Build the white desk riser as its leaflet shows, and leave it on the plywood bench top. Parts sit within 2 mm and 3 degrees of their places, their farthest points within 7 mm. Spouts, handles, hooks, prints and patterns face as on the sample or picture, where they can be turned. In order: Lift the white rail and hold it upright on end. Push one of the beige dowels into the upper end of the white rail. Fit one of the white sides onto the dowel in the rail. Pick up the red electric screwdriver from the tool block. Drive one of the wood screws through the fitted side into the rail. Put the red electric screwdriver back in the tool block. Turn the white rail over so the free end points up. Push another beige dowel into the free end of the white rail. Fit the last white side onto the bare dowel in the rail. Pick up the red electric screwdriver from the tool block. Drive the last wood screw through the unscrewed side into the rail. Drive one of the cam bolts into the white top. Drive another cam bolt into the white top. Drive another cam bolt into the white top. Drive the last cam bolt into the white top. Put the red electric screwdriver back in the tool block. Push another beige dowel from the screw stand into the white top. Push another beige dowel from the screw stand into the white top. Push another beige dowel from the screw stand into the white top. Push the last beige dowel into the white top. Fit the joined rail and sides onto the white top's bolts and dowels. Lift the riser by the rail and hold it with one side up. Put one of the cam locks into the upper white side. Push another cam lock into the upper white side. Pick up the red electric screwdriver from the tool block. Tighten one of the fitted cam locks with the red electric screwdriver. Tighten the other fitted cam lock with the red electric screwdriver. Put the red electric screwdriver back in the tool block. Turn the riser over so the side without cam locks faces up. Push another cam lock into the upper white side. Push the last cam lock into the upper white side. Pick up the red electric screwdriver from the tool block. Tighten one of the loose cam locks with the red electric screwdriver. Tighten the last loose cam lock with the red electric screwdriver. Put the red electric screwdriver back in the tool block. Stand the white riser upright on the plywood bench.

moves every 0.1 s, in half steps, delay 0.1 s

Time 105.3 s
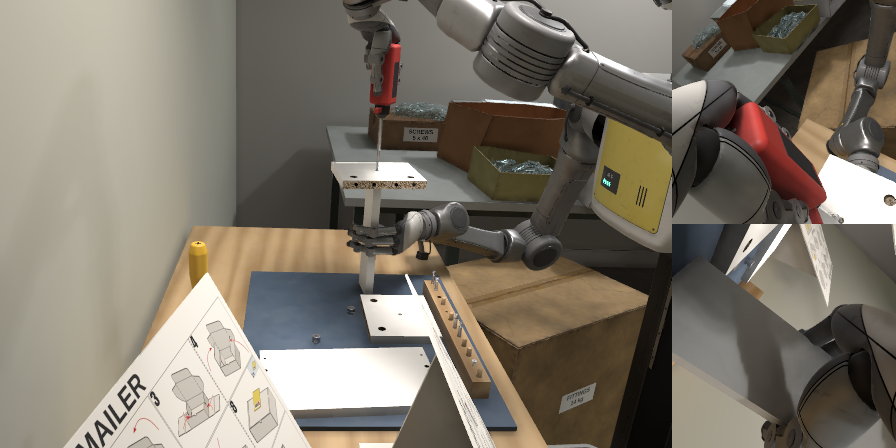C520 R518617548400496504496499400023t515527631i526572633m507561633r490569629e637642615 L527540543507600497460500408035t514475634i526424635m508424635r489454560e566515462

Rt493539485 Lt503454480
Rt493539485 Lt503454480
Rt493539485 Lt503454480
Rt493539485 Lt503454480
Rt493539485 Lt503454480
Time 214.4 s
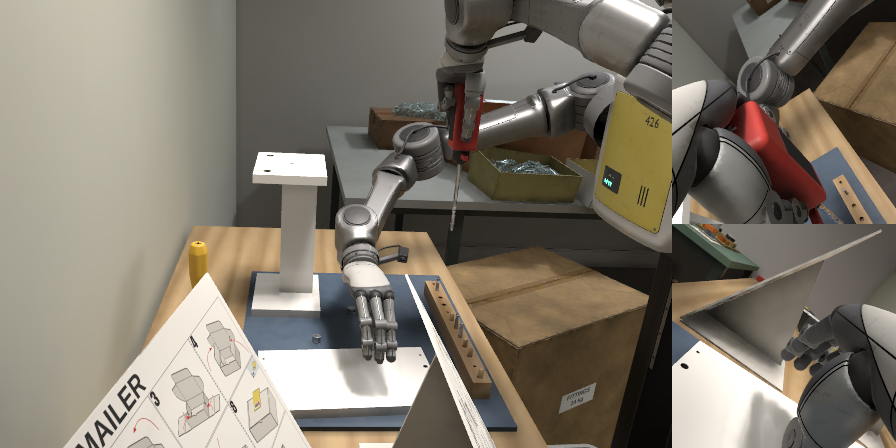C520 R527632465505588453511453413098t510495632i525609635m507608636r489609631e553580585 L558548504509600502508501400035t514475633i526424635m505424635r489453560e597513403

L445480411499486499500t508453479e527508474
L434494411499486499500t508453479e519514479
L430498410499486499500t508453479e514514483
R503520500 L428500411499486501500t508453479e509512489
L428500411499486501500t508453479e504510493
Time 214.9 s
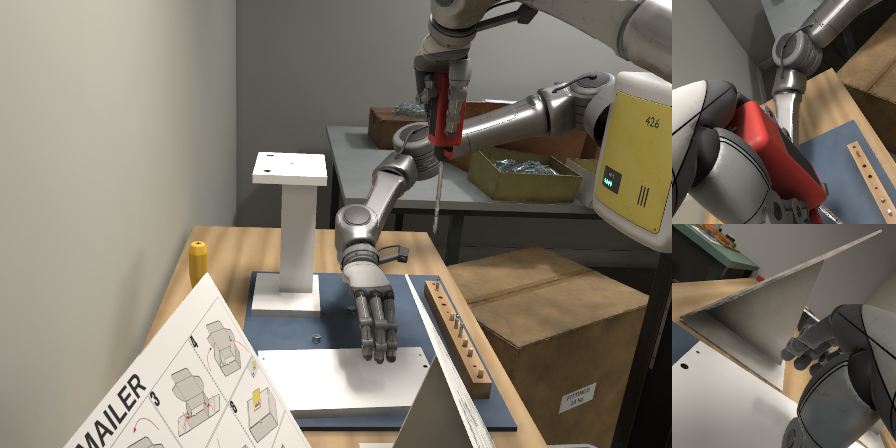C520 R527632464505588453511453412098t510494632i525609635m507608636r489609631e553579585 L543545481510599503521501402035t514475633i526424635m505424635r489453560e603515397

L431500411497486500500t508453479
L430500410497484500500t508453479
L430500412499484501500t508453479
L428502414499486501500t508453479
L429514424497486500500t508453479
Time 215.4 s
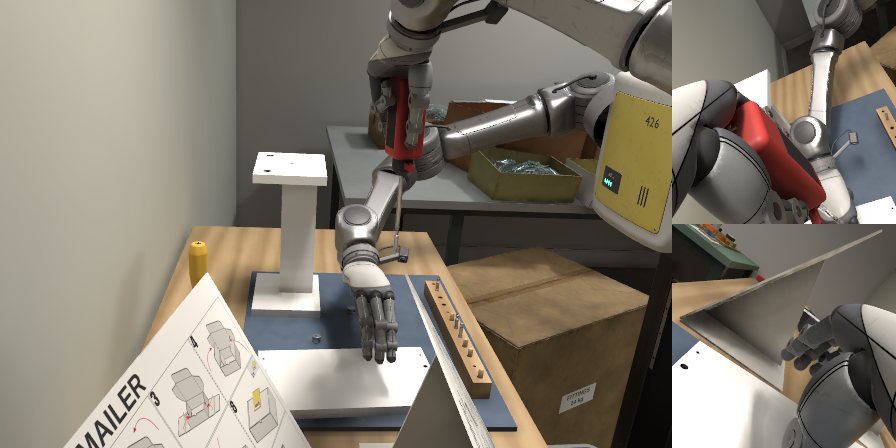C520 R527632464505588453511453412098t509494632i525609635m507608636r489609631e553579585 L525545458509599504533501406035t514475633i526424635m505424635r489453560e601518397

L430532439497486500500t508453479
L433556462499486501500t508453479e467524518
L433576479499484501500t507453479e466530519
L434588489499484501500t507453479e464536521
L432592493499486501500t507453479
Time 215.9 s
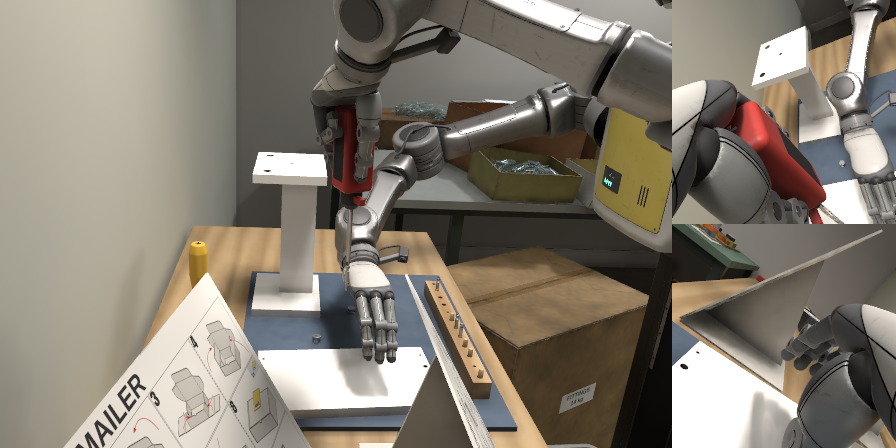C520 R527632464505588453511453412098t509494632i525609635m507608636r489609631e553579585 L510555446509599505544501410035t514475633i526424635m505424635r489453560e596523400

L434594495499486501500t507453479
L434596495499486501500t507453479
L435594493499484501500t507453479
L439592495499486501500t507453479e455546543
L451582498499488501500t507453479e461540540
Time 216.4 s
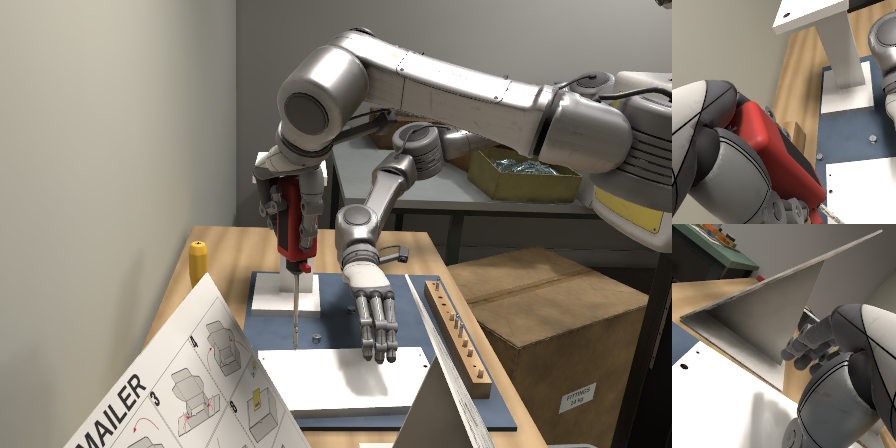C520 R527632464505588453511453412098t509494632i525609635m507608636r489609631e553579585 L491581443509599507556501417035t514475633i526424635m505424635r489453560e583537409

L465570498499492501500t507453479e471538533
L480548500t507453479e481526524
L493528501499498501500t507453479
L500512503t507453479
Lt507453479
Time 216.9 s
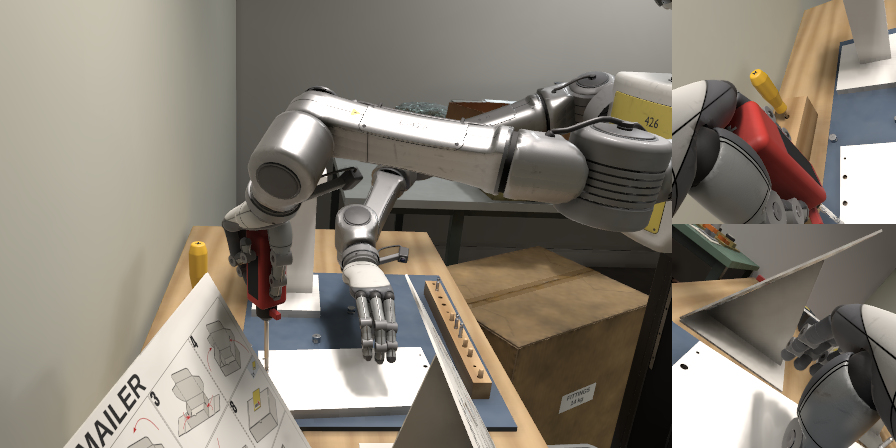C520 R527632464505588453511453412098t509494632i525609635m507608636r489609631e553579585 L484595442508599507560500420035t514475633i526424635m505424635r489453560e580542413

Lt507453479
Lt507453479
Lt507453479
Lt507453479
L501498504t507453479
L500498506t507453479
Lt507453479
Lt507453479
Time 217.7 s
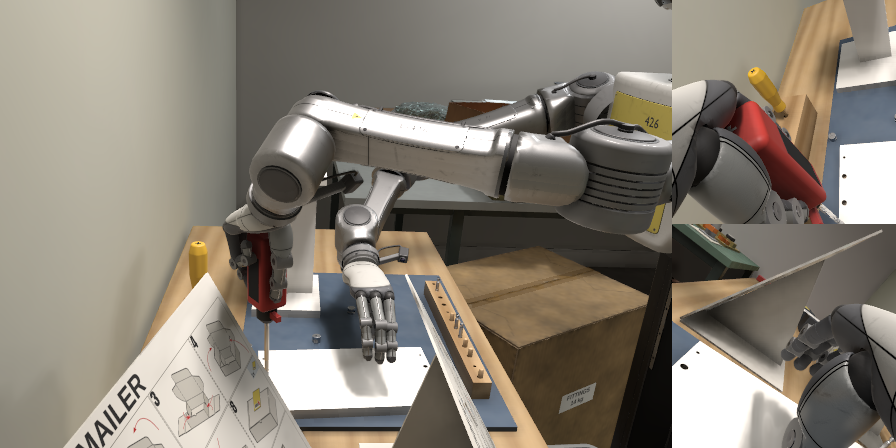C520 R527632464505588453511453412098t509494632i525609635m507608636r489609631e553579585 L484595443508599506560500420035t514475633i526424635m505424635r489453560e580543412

Lt507453479
Lt507453479
L501498501t507453479
L501502501499500501500t507453479
L503506503t507453479
L501508501t507453479
L501504501t507453479
L501502501t507453479
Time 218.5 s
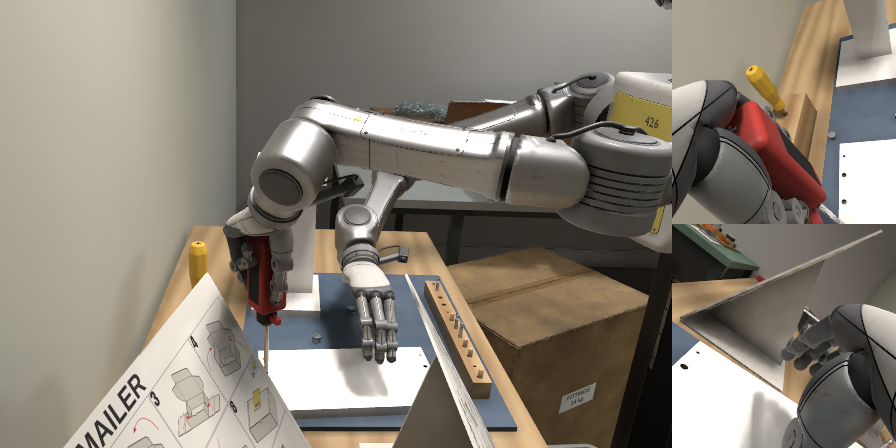C520 R527632464505588453511453412099t509494632i525609635m507608636r489609631e553579585 L485597443507600506560500420035t514475633i526424635m505424635r489453560e581543412

L501502501t507453479
L501504501t507453479
L501504501t507453479
L501502501t507453479
L501500501t507453479
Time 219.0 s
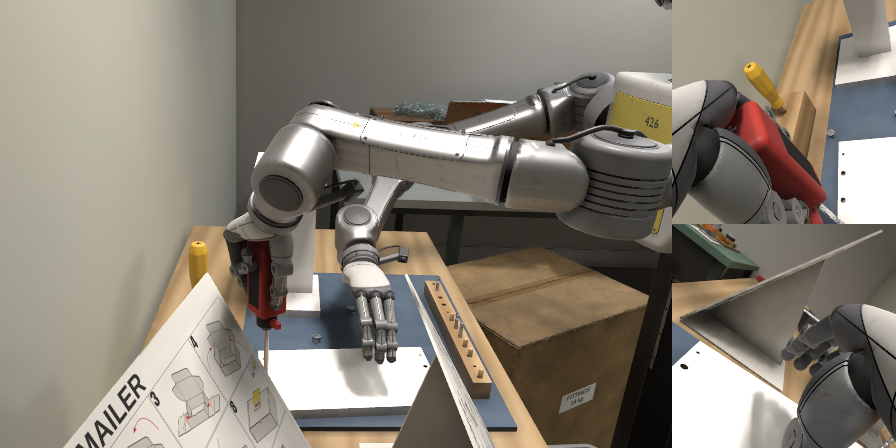C520 R527632464505588453511453412098t509494632i525609635m507608636r489609631e553579585 L485598443507600506560500420035t514475633i526424635m505424635r489453560e581544412

Lt507453479
Lt507453479
L500498503t507453479
Lt507453479
Lt507453479
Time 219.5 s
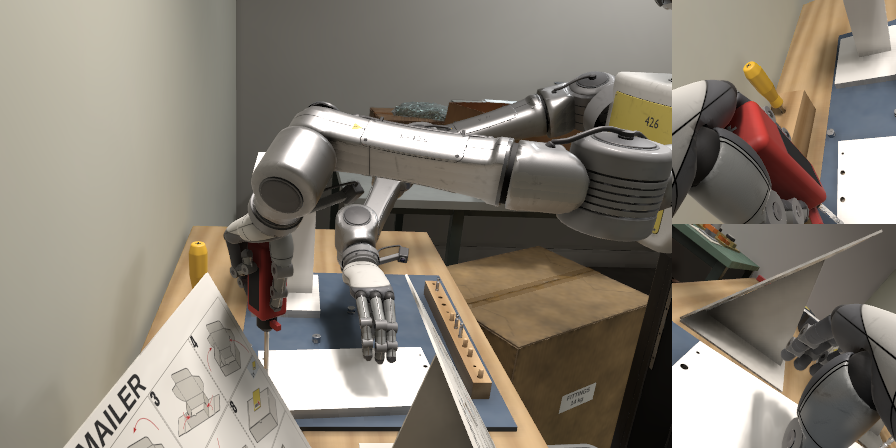C520 R527632464505588453511453412098t509494632i525609635m507608636r489609631e553579585 L485598443507600506560500420035t514475633i526424635m505424635r489453560e581544412

Lt507453479
Lt507453479
L501502501t507453479
L500506503t507453479
L500508503t507453479
L500510500t507453479
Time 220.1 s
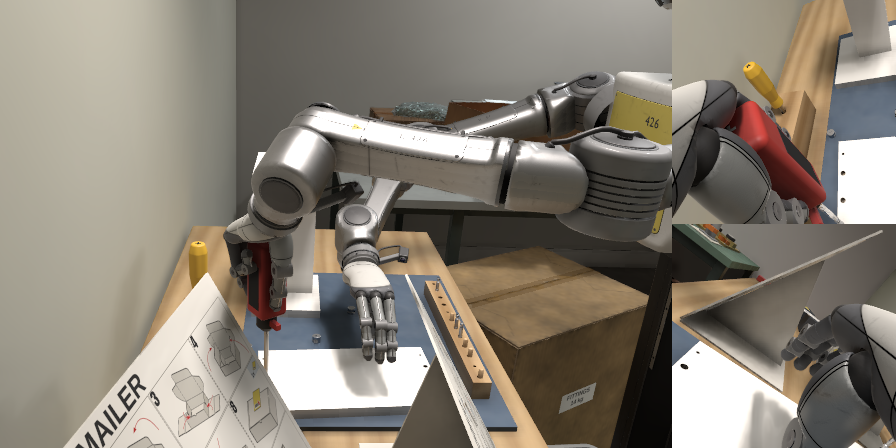C520 R527632464505588453511453413098t509494632i525609635m507608636r489609631e553579585 L484598443507600506560501420035t514475633i526424635m505424635r489453560e580545412

Lt507453479
L501508499t507453479
L501506501t507453479
L501502501t507453479
L501500501t507453479
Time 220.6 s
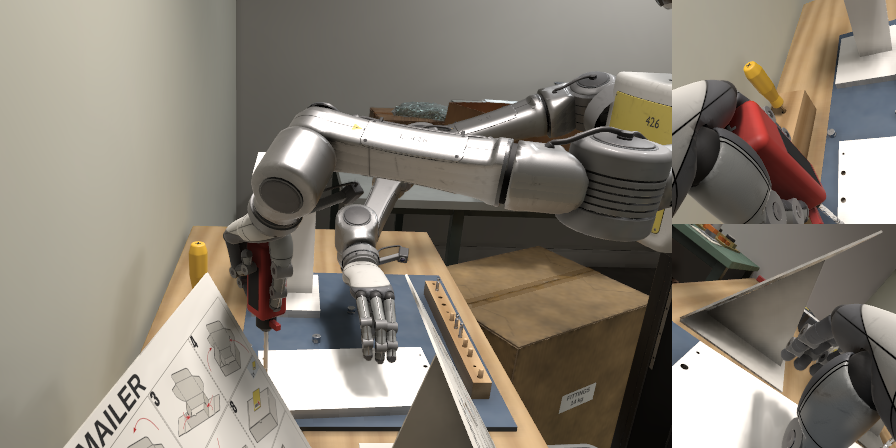C520 R527632464505588453511453413098t509494632i525609635m507608636r489609631e553580585 L484598443507600506560500420035t514476633i526424635m505424635r489453560e580545412

Lt507453479
Lt507453479
Lt507453479
Lt507453479
Lt507453479
Lt507453479
L501504501t507453479
L501506501t507453479
L500508500t507453479
L499510501t507453479
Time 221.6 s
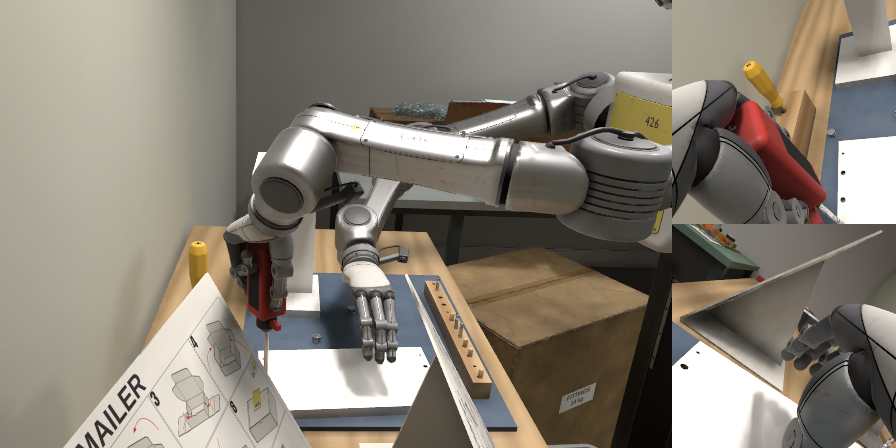C520 R527632464505588453511453413098t509494632i525609635m507608636r489609631e553579585 L485598443507600506560500420035t514475633i526424635m505424635r489453560e581545412

L500512503t507453479
L501512501t507453479m501525489
L500514500t507453479
L500514500t507453479
L501514501t507453479
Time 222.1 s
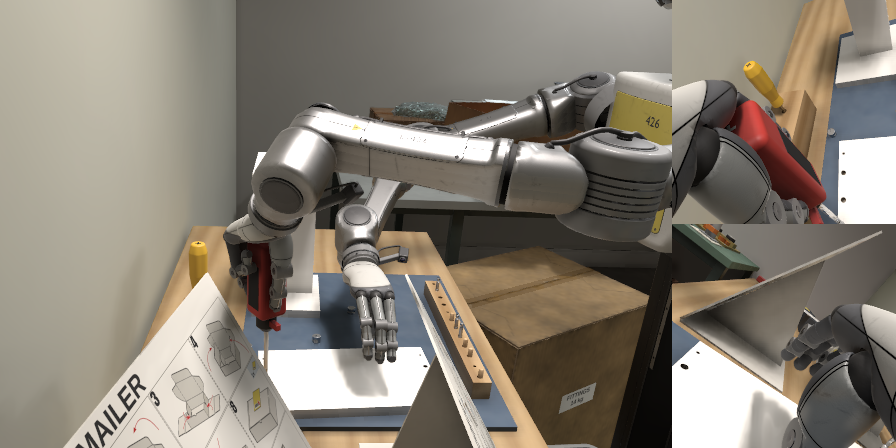C520 R527632464505588453511453413098t509494632i525609635m507608636r489609631e553580585 L484599443507600506561500420035t514476633i526424635m506424635r489453560e580545412

L503516500t507453479
Lt507453479
L501516501t507453479
Lt507453479
L501518501t507453479
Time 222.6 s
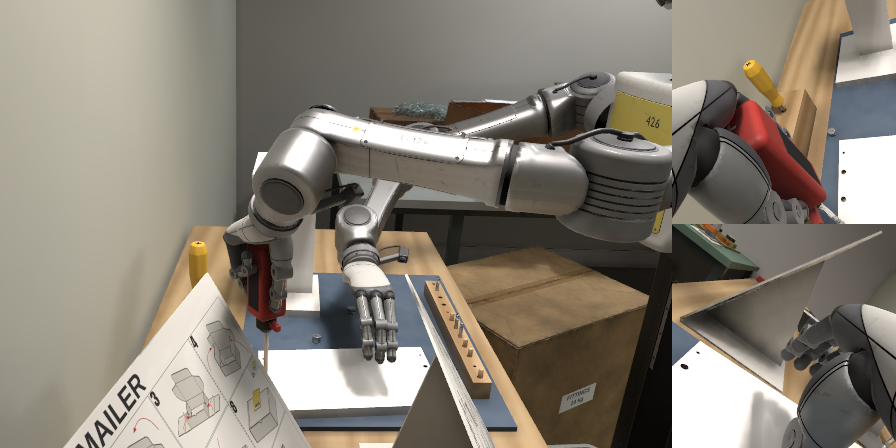C520 R527632464505588453511453413098t509494632i525609635m507608636r489609631e553580585 L484599443507600505561500420035t514476633i526424635m506424635r489453560e580545412

Lt507453479
Lt507453479
L500518500t507453479
L500518500t507453479
L501520501t507453479
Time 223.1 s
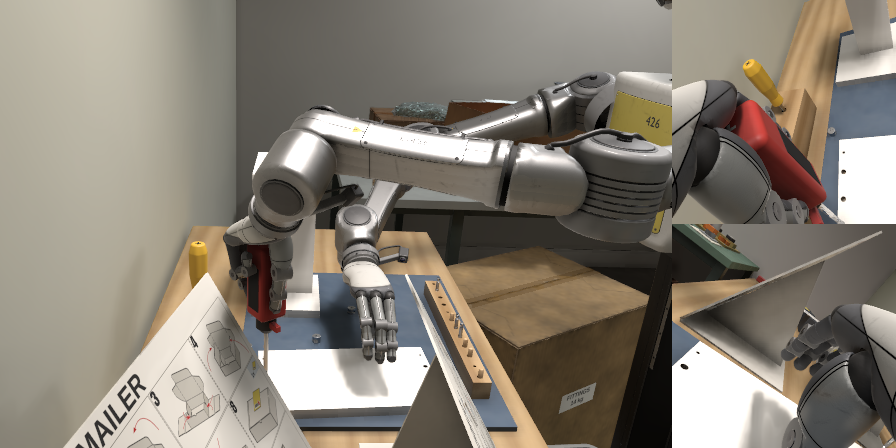C520 R527632464505588453511453413098t509494632i525609635m507608636r489609631e553580585 L484599443507600505561500421035t514476633i526424635m506424635r489453560e580545413

Lt507453479
L503520500t507453479
Lt506453479i497525491
L500522500t506453479
Lt506453479
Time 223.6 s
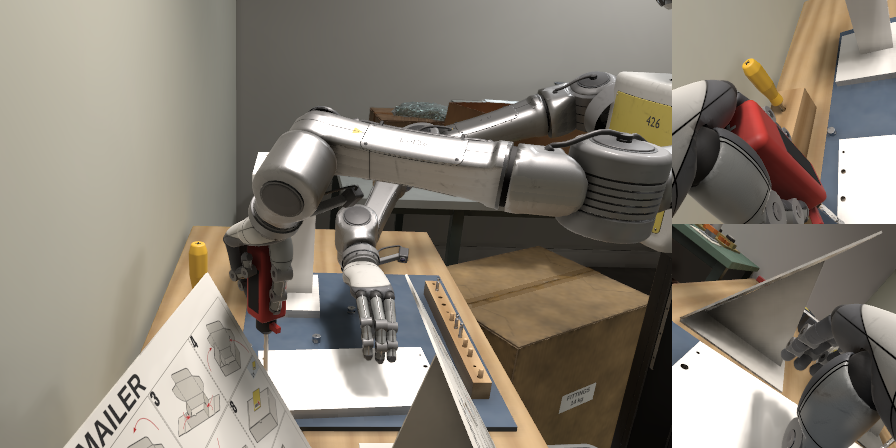C520 R527632464505588453511453413098t509494632i525609635m507608636r489609631e553580585 L484600443507600505561500421035t514476633i526424635m506424635r489453560e580546412

L503522500t506453480i497525492
L503524500t506453480
L501526499t506453480
L500528500t506453480
L500530500t506453480
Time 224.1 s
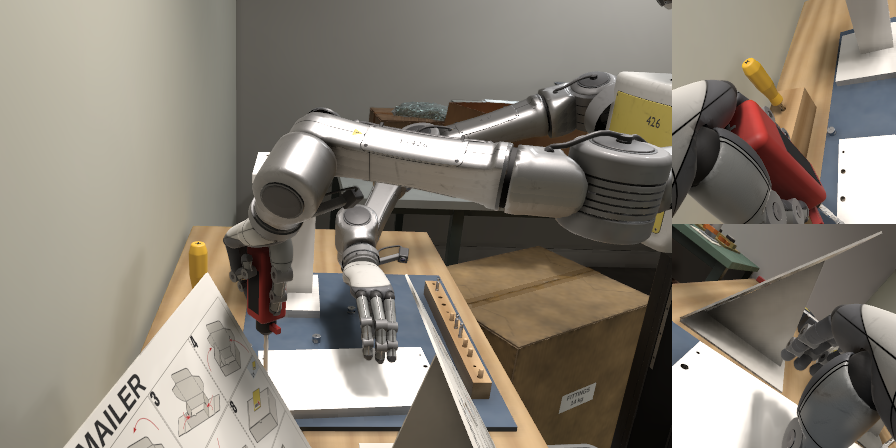C520 R527632464505588453512453413098t509494632i525609635m507608636r489609631e553580585 L484600443507600506561500421035t514476633i525424635m506425635r489453560e580546413

L501530499t506453480
L501530499t506453480
Lt506453480
Lt506453480
Lt506453480
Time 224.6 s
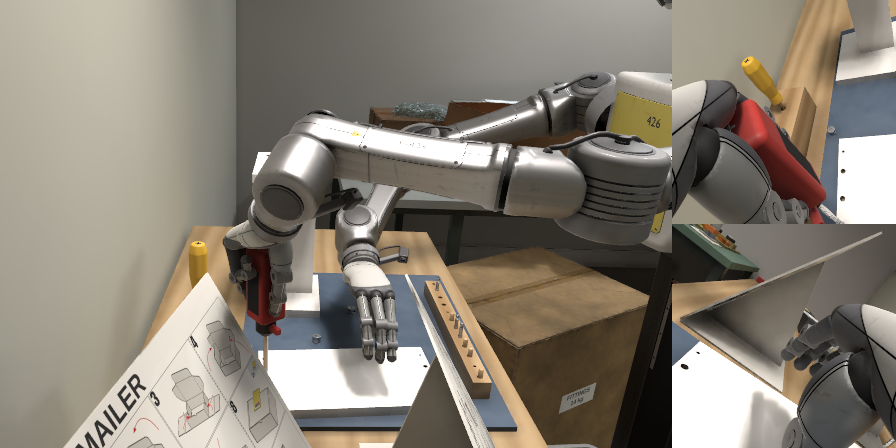C520 R527632464505588453512452413098t509494632i525609635m507608636r489609631e553580585 L484601443507600506561500421035t514475633i525424635m506425635r489453560e580546413

Lt506453480
Lt506453480
Lt506453480
Lt506453480
Lt506453480
L503530500t506453480
Lt506453480
Lt506453480
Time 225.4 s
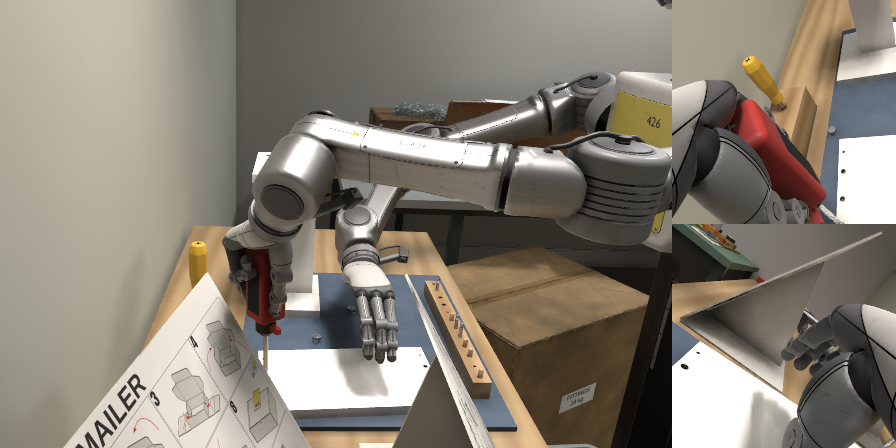C520 R527632464505588453512452413098t509494632i525609635m507608636r489609631e553580585 L484601443507600506562500422035t514475633i524423635m505425635r489453560e580546413

L501532499t506453480
Lt506453480
Lt506453480
Lt506453480
Lt506453480
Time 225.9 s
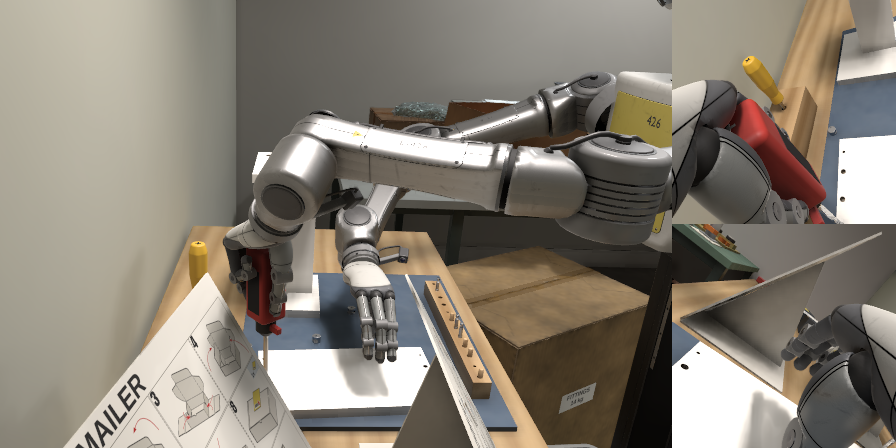C520 R527632464505588453512452413098t509494632i525609635m507608636r489609631e553580585 L484601443507600506562500422035t514475633i524423635m505425635r489453560e580546413

Lt506453480
Lt506453480
L503528497t506453480
L503522497t506453480
L501512499t506453480
L501496499t506453480
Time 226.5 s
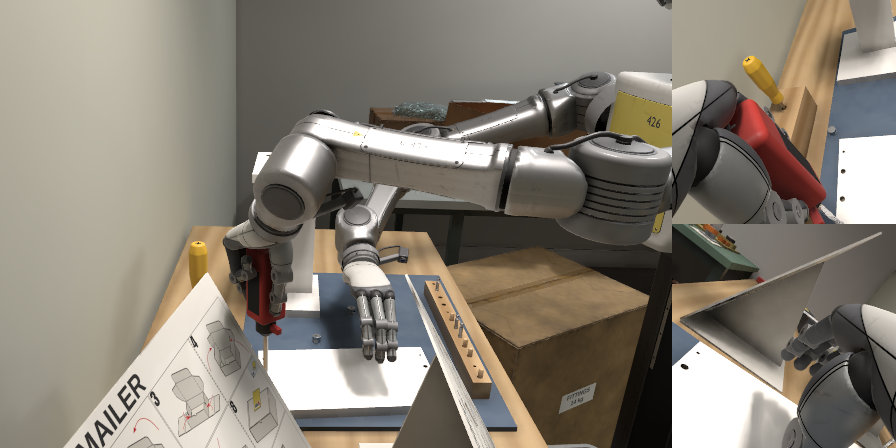C520 R527632464505588453511452413098t509494632i525609635m507608636r489609631e553580585 L484601443507600506562500422035t514475633i524423635m505425635r489453560e580546412

L507476502500508500500t506453479e501484499
Re516538499 L517454503501510501500t506453479e507474490
L537434506501514501500t506453480e522466479
L558432508500518500500t506453480e530468468
L569424511500524500500t506453480
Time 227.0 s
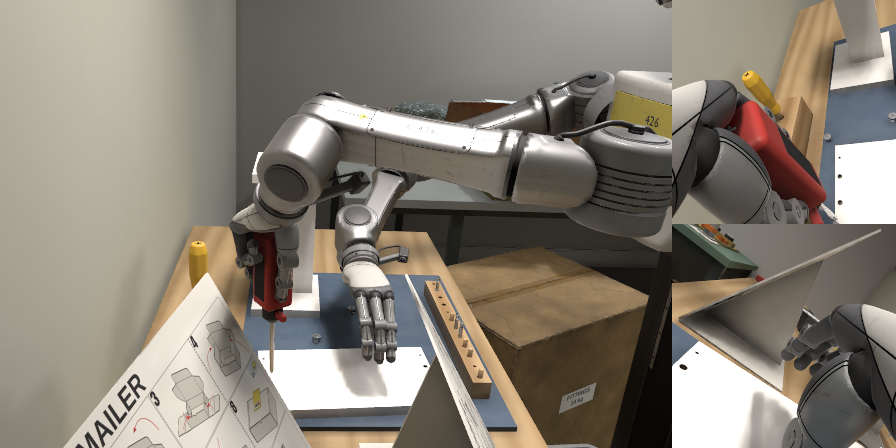C520 R527632464505588453511453412098t509494632i525609635m507608636r489609631e553580585 L489592444507600505556501417035t514476633i525424635m506424635r489453560e585540407

L580426511501526499500t506453480
L585426513501528499500t506453480
L583428511501528499500t506453480
L585434519501528499500t506453480e534470475
L584446527500528497500t506453480e533472479
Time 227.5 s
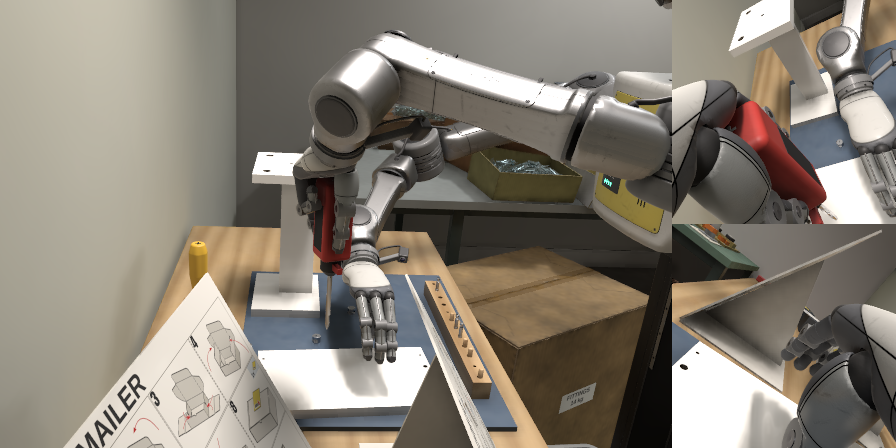C520 R527632464505588453511453413099t509493632i525609635m507608636r489609631e553580585 L510574446507600504535501406035t514476634i525424635m506424635r489453560e597531397

L588462537500528497500t506453480e533480479
L591480548501528499500t506453479e530490479
L594494554501528499500t507453480e529496481
L594498557500528497500t507453480e524496485
L594498557500528497500t507453480e521496488
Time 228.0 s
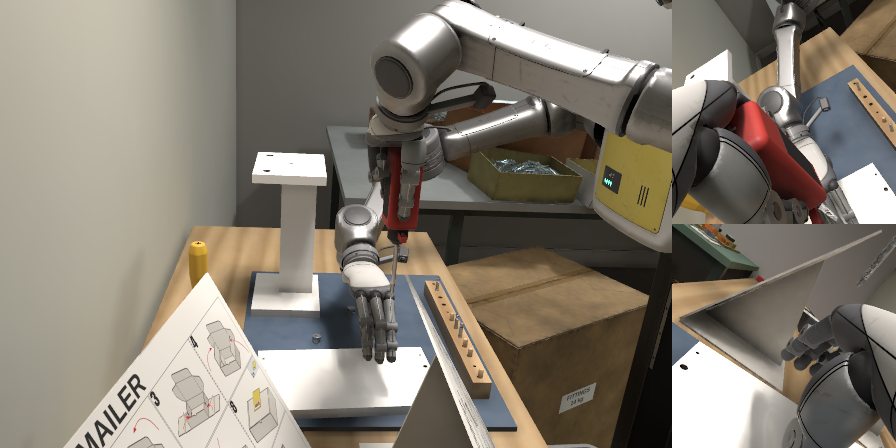C520 R527632464505588453511453413099t509493632i525609635m507608636r489609631e553580585 L534568457508600501511501401035t514476634i525424635m506424635r489453560e606528391

L592496558501528499500t507453479e514496492
L592500558503528497500t507453479e513496493
L587506561503528497500t507453480
L572522564501528499500t507453480
L553544566500528497500t507453480
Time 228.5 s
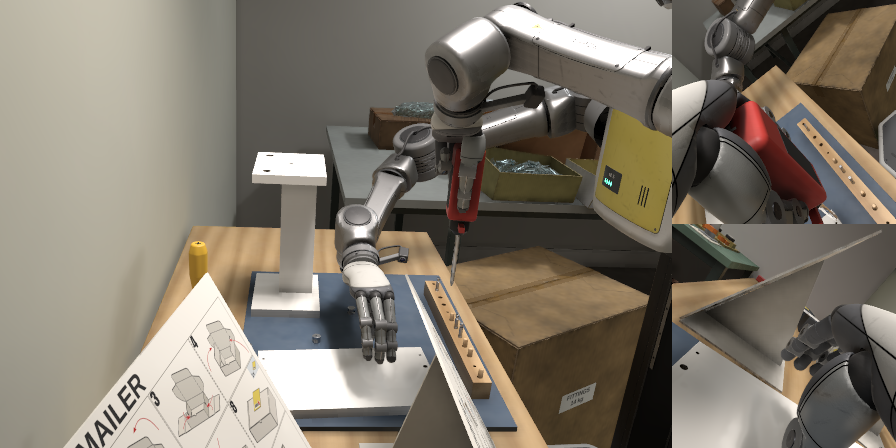C520 R527632464505588453511453413099t509493632i525609635m507608636r489609631e553580585 L557569471509600500486501401035t514476634i525424635m506424635r489453560e609527389

L534562570500528497500t507453479
L520572570501526499500t507453479
L514572561501522499500t507453480e447542532
L510566545503518500500t507453480e460538525
L508550528t507453479e476526518
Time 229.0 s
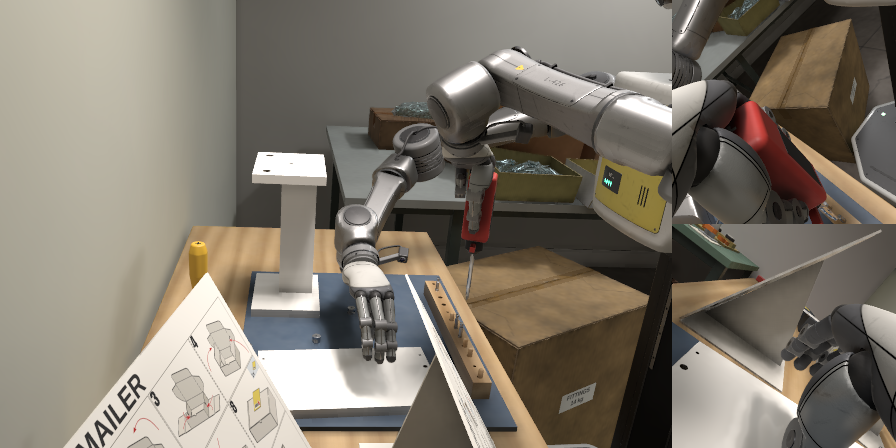C520 R527632464505588453511453413099t509494632i525609635m507608636r489609631e553580585 L565586487510599497464501407035t514476634i525424635m506424635r489453560e596537396

L504530513501504501500t507453479
L500514503t508453479
Lt508453479
Lt508453479
Lt508453479
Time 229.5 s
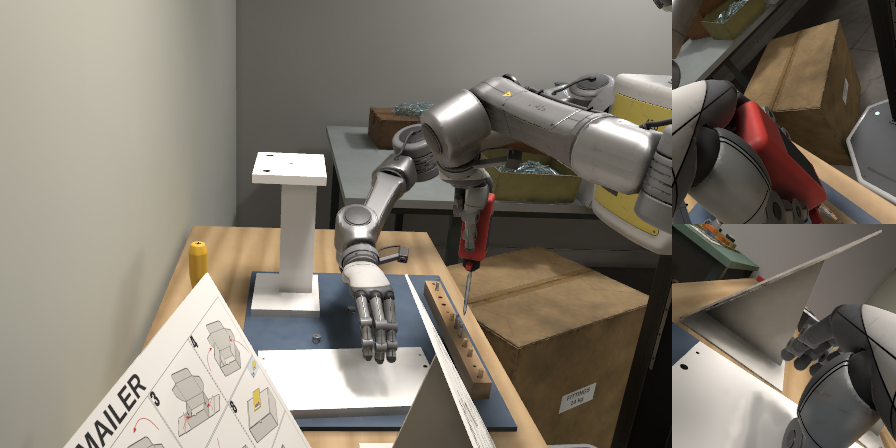C520 R527632464505588453511453413099t509494632i525609635m507608636r489609631e553580585 L565592489509600498461502408035t514476633i525424635m506424635r489453560e595539397

Lt508453479
Lt508453479
L499496501t508453479
L499494501t508453479
Lt508453479
L500496500t508453479
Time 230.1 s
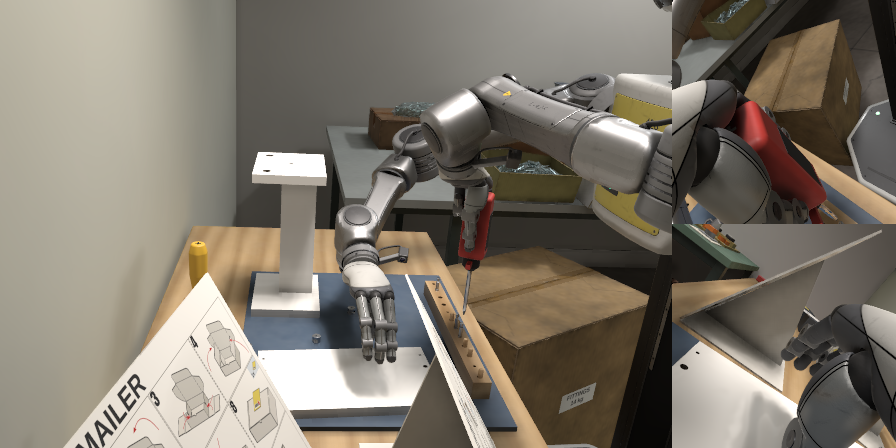C520 R527632464505588453511453413099t509494632i525609635m507608636r489609631e553580585 L565592490509600498461502408035t514476633i525424635m506424635r489453560e595539397

Lt508453479
Lt508453479
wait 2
L499502501
L499506501
L500510503497500500500
L501512501
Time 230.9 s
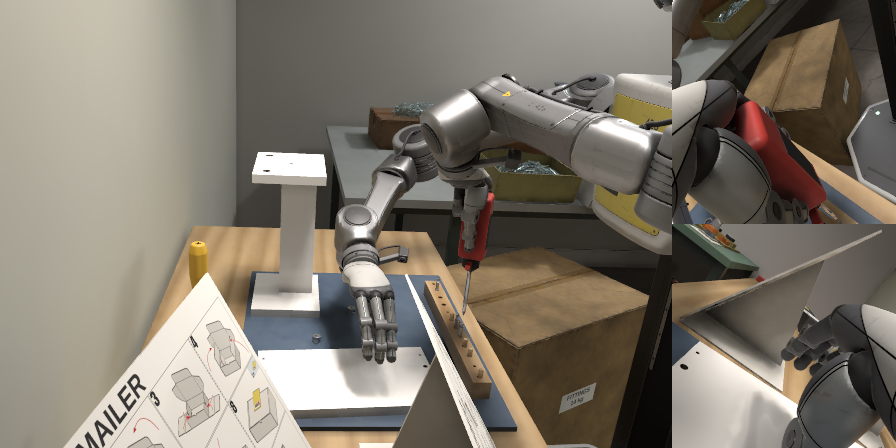C520 R527632464505588453511453413099t509494632i525609635m507608636r489609631e553580585 L565593489509600498461502408035t514476633i525424635m506424635r489453560e595539397

L500508500
L499504501
hold
L500500503
hold
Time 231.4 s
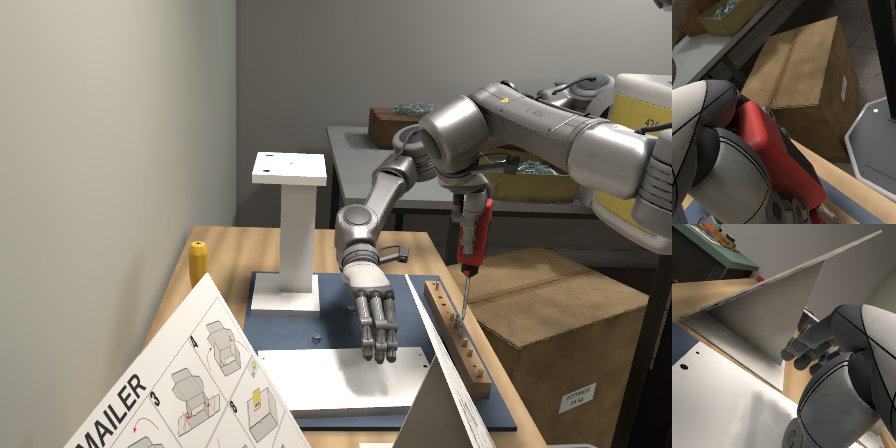C520 R527632464505588453511453413099t509494632i525609635m507608636r489609631e553580585 L565595489509600497461501408035t514476633i525424635m506424635r489453560e595540397

hold
L500498500501500501500
L501500499
L503504500
L501506501
L499506501
